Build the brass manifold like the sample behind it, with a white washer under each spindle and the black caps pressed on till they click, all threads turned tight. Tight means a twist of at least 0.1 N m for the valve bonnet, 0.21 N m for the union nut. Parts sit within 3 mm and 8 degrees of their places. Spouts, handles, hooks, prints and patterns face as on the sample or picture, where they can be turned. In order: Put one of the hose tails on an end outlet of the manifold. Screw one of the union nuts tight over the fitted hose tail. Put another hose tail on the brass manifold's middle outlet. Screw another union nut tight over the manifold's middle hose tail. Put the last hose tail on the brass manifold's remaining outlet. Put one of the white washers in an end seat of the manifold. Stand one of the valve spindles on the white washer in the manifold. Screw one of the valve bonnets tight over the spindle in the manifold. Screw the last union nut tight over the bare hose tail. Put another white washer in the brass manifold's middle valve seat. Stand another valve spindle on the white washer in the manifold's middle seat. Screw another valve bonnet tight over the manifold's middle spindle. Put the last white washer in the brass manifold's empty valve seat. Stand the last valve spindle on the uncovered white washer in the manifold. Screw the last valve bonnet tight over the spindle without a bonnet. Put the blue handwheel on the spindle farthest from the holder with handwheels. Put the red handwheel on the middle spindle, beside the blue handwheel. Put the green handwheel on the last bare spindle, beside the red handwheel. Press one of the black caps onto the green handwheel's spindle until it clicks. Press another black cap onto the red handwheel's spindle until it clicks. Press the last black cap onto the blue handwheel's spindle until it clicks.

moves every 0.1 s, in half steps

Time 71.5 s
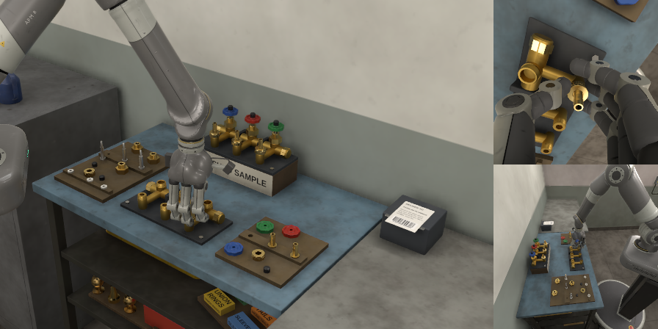C529 R473717582501600500468500405017t500482675i530501672m500523680r470513678e414568586

R492502499502540501500m500475490r500484493
R491502501502536501500
R499500502500492500500
hold
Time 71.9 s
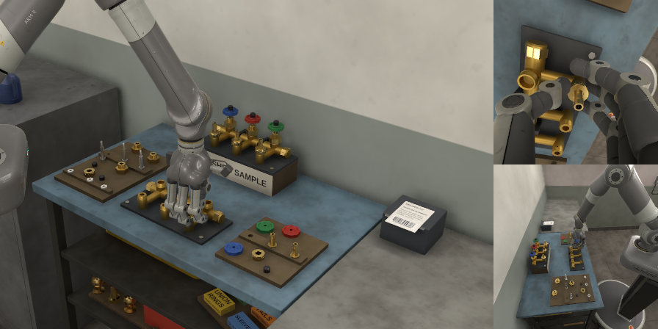C529 R473717582501600500461500408019t500482675i530501672m500524680r470510677e414569588

hold
hold
hold
R501500498500518500500
R499500497500536500500t500518492i500503501m500476490r500490495
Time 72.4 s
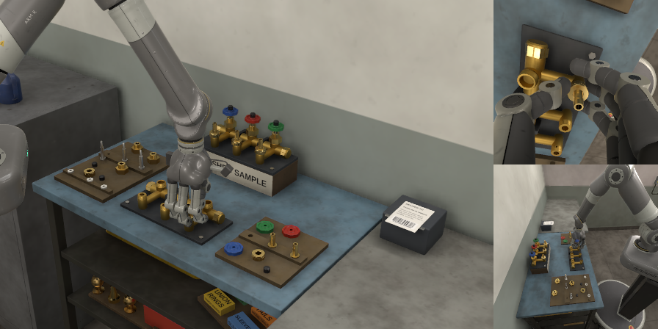C529 R473717582501600499456500410019t500482675i530501672m500524680r470511677e413569588

R499500497500546500500t500516494i500504502m500477492r500491496
R497500497502552501500t500519492i500502501m500476491r500488495
R494500500502550501500t500522490i500499499m500475490r500485493
R495500502502546501500t500523489i500497498r500483492
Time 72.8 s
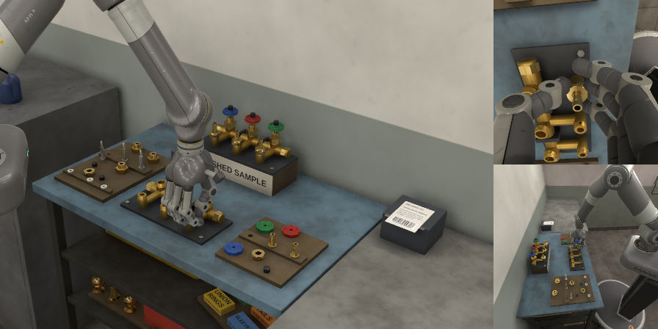C529 R472717580501600500427500432016t500481675i530504673m500521679r470514678e412570592

R494500504502536501500i500497499m500478491r500482492
R495500507502526501500r500480491
R495500507500516500500
hold
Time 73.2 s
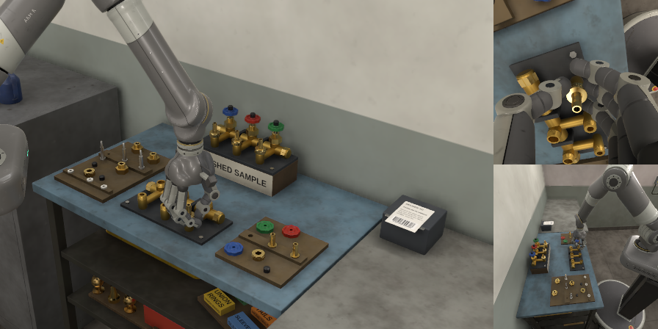C529 R472717579500600500415500447015t500482675i530501672m500520679r470515678e411571594

hold
R499500502500500500500
hold
Rm500482492r500478490
